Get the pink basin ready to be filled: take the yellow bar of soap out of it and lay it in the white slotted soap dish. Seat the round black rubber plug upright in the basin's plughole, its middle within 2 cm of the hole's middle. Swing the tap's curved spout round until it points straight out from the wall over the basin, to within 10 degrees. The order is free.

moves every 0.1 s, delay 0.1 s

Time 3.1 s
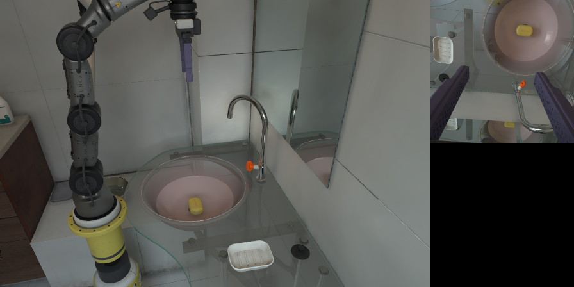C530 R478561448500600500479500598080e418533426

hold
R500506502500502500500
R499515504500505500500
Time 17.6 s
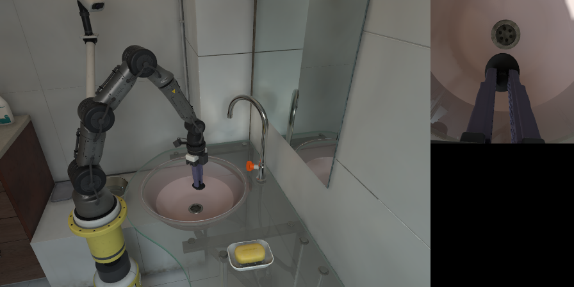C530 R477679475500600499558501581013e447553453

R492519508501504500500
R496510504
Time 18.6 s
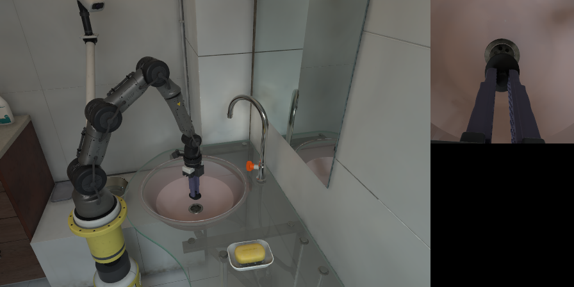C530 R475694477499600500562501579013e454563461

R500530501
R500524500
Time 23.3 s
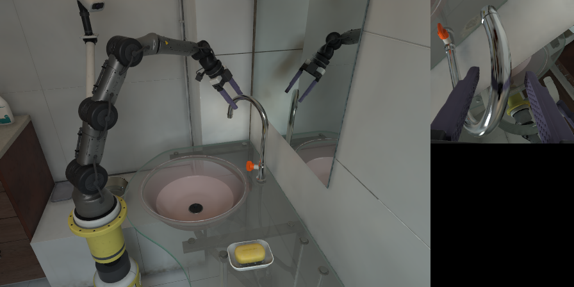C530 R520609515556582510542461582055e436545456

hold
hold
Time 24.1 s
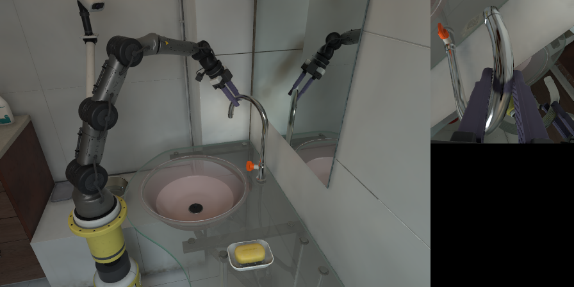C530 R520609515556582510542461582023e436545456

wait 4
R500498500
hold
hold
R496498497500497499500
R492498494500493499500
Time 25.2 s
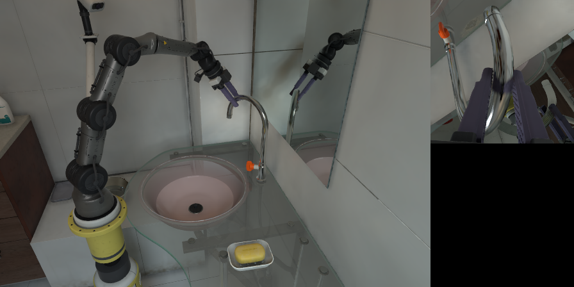C530 R518609513555582515535461586023e433542451

R485498483501484500500
R486498482501484501500
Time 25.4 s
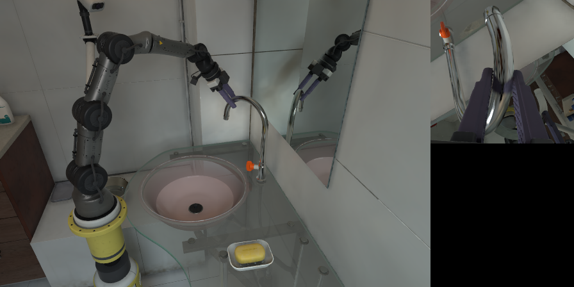C530 R515609510553582522523461589023e429540446

R487498481501484501500
R489498480500484501500
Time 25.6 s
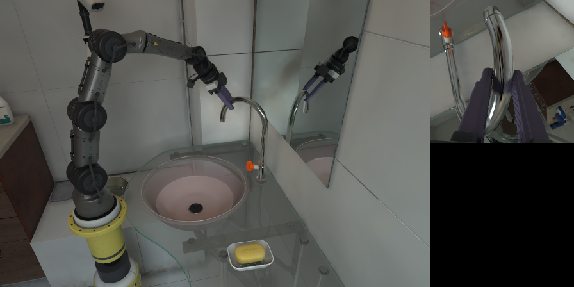C530 R512609506549582529511461591023e427538441

R490498479500484501500
R492499479500484500500
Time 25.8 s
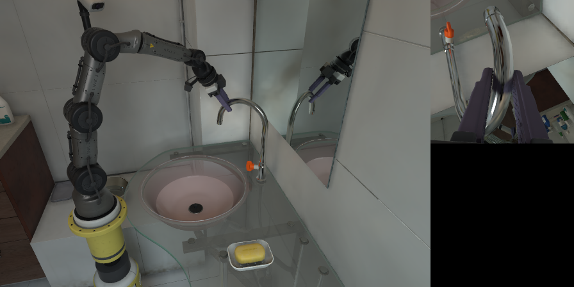C530 R510609502545582535498461592023e425536437

R493499478501484500500
R495499478501484501500
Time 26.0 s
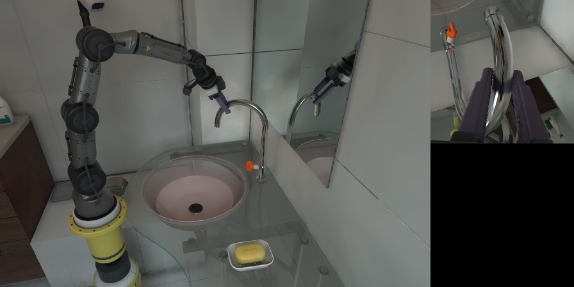C530 R508609497540582541486461591023e424536434

R497499478500484501500
R498499477500484501500
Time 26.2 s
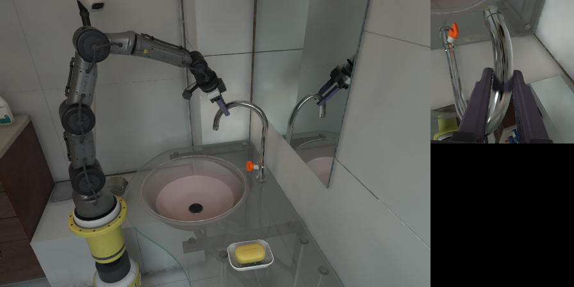C530 R507609493534582546474461588023e424535431

R500499477500484501500
R501499479500485501500
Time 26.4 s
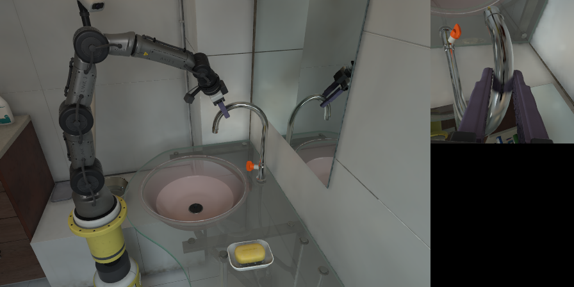C530 R506609488528582550462461584023e425536430

R502498483500488501500
R502498488500493501500
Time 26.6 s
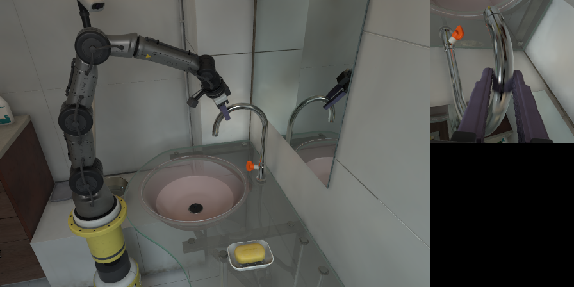C530 R506609484521582553452461579023e427536429

R502498494500497500500
hold
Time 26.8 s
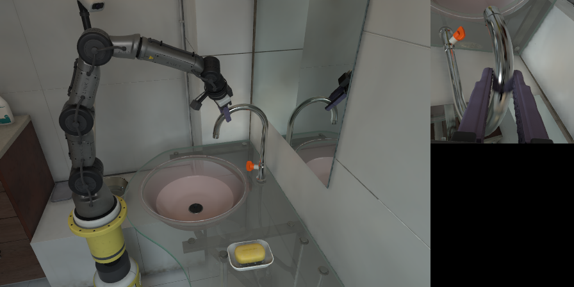C530 R507609482519582554448461576023e428536428

R501498499501501501500
hold
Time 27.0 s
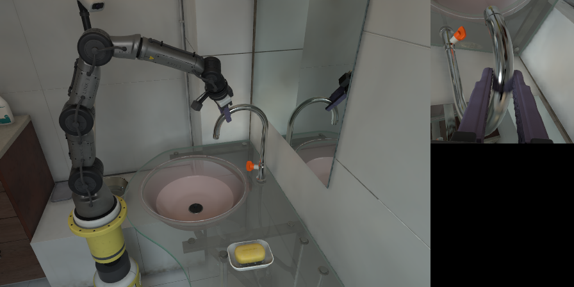C530 R507609481518582554448461576023e428536428

hold
R501498500501501501522
hold
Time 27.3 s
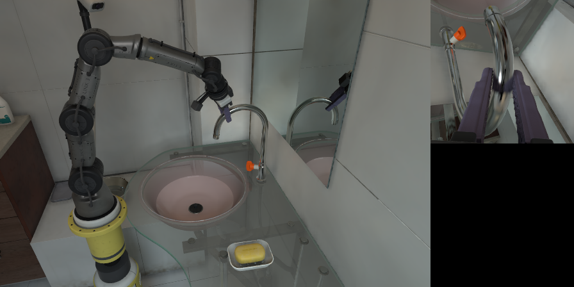C530 R507609481519582554448461576025e428536428

hold
R500502500500501501500
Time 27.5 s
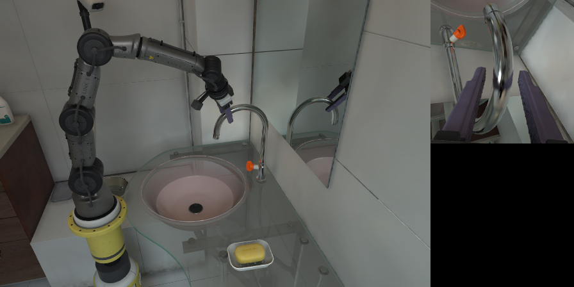C530 R507608481519582555448461576045e428536428

R499500499500501501505
R498494495
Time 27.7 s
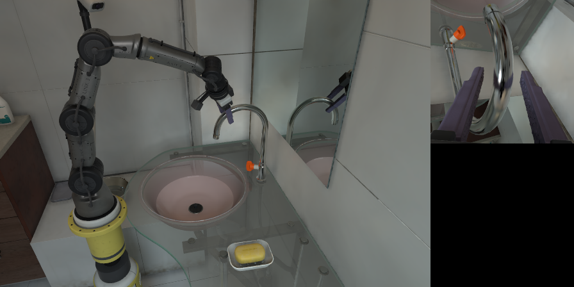C530 R507608481519582555449461576049e428536428

R497486490500500500509
R494476484
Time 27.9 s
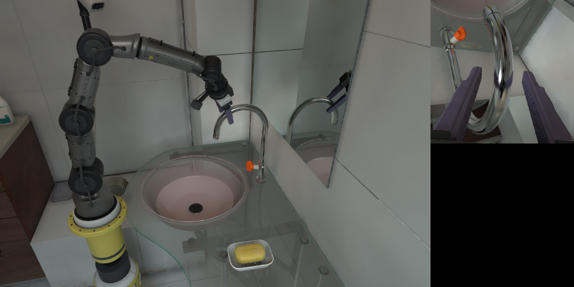C530 R506606480518582555449460576056e426536427

R492467479500500500510
R492462476
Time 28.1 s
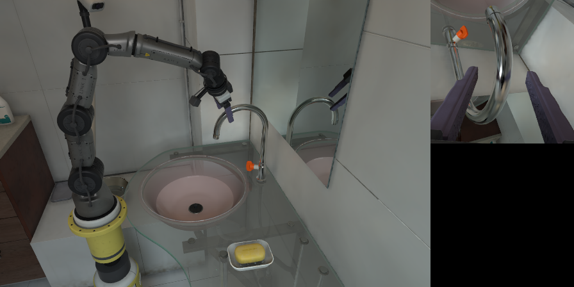C530 R505600476519582555449460576066e422534425

R491462475499500500508
R491463476
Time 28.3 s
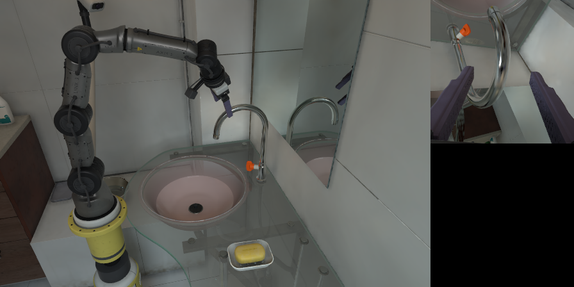C530 R503592470519582555449461576075e419533424

R493468478500500501503
R495476483
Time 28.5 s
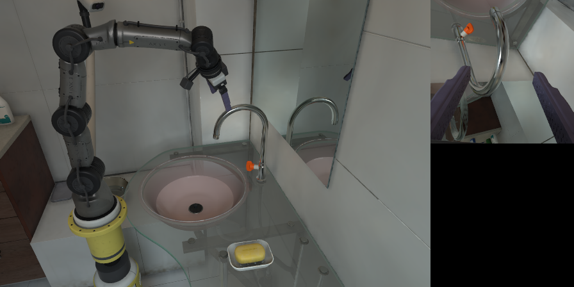C530 R501583465519582554449461577079e417533423

R496484490
R498492495
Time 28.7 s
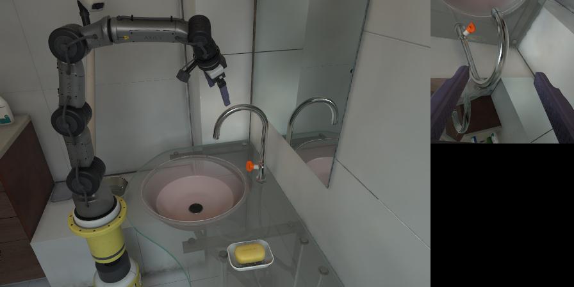C530 R500579462518582554449460577079e416533422

hold
hold
